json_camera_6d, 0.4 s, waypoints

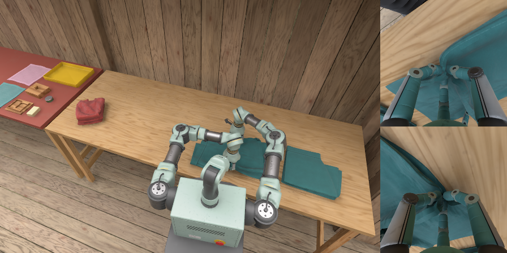R 293 89 1538, 3 67 74, 97 -19 13, 4, tips 0 -13 143, 8 3 142, -7 3 142. L 231 230 1390, 3 68 73, -95 -20 22, 5, tips 0 12 143, 7 -4 142, -10 -5 143. Base. Camera 1226, -3 -67 -74
{"right": {"position": [0.293, 0.089, 1.538], "rotation": [-0.228, -0.714, 0.662, 0.973, -0.190, 0.129], "gripper": 0.004, "thumb": [0.000, -0.013, 0.143], "index": [0.008, 0.003, 0.142], "middle": [-0.007, 0.003, 0.142]}, "left": {"position": [0.231, 0.230, 1.390], "rotation": [-0.295, 0.707, -0.642, -0.955, -0.199, 0.220], "gripper": 0.005, "thumb": [0.000, 0.012, 0.143], "index": [0.007, -0.004, 0.142], "middle": [-0.010, -0.005, 0.143]}, "base": [0.000, 0.000, 0.000]}

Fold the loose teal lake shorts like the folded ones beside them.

{"right": {"position": [0.292, 0.075, 1.522], "rotation": [-0.227, -0.714, 0.662, 0.973, -0.189, 0.130], "gripper": 0.013, "thumb": [0.000, 0.005, 0.131], "index": [-0.017, -0.009, 0.123], "middle": [0.017, -0.010, 0.123]}, "left": {"position": [0.230, 0.218, 1.378], "rotation": [-0.295, 0.707, -0.643, -0.955, -0.199, 0.220], "gripper": 0.014, "thumb": [0.000, -0.007, 0.131], "index": [-0.016, 0.009, 0.123], "middle": [0.017, 0.010, 0.122]}, "base": [0.000, 0.000, 0.000]}
